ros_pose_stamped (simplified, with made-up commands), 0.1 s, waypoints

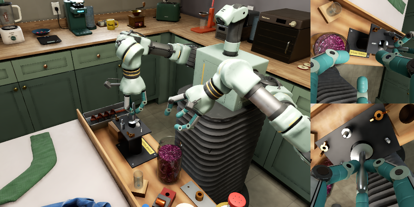R 505 -22 219, -1 1 -100, -86 -50 0, 7, tips 0 -12 146, 10 6 146, -9 5 146. L 449 168 280, 42 -49 -76, 62 -46 64, 45, tips 0 31 147, 26 -15 146, -27 -16 147. Base. Camera 841 647 725, -46 -71 -54, -84 54 1
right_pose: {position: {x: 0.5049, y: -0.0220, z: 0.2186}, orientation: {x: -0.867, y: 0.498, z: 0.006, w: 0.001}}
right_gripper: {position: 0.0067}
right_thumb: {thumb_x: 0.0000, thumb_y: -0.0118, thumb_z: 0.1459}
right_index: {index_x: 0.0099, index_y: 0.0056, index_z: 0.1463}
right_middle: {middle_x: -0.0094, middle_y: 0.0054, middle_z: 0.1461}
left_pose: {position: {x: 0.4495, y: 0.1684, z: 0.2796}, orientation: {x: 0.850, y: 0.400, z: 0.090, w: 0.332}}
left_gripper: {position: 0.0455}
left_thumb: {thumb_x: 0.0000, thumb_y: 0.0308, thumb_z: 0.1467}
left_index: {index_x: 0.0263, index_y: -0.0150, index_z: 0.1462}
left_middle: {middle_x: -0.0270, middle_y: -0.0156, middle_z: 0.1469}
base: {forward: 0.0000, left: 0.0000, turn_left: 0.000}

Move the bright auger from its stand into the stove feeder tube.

right_pose: {position: {x: 0.5039, y: -0.0220, z: 0.1828}, orientation: {x: -0.865, y: 0.501, z: 0.000, w: 0.002}}
right_gripper: {position: 0.0000}
right_thumb: {thumb_x: 0.0000, thumb_y: 0.0037, thumb_z: 0.1371}
right_index: {index_x: -0.0100, index_y: -0.0054, index_z: 0.1333}
right_middle: {middle_x: 0.0103, middle_y: -0.0058, middle_z: 0.1323}
left_pose: {position: {x: 0.4493, y: 0.1687, z: 0.2796}, orientation: {x: 0.852, y: 0.399, z: 0.090, w: 0.327}}
left_gripper: {position: 0.0461}
left_index: {index_x: 0.0256, index_y: -0.0147, index_z: 0.1463}
left_middle: {middle_x: -0.0267, middle_y: -0.0157, middle_z: 0.1470}
base: {forward: 0.0007, left: 0.0004, turn_left: 0.000}
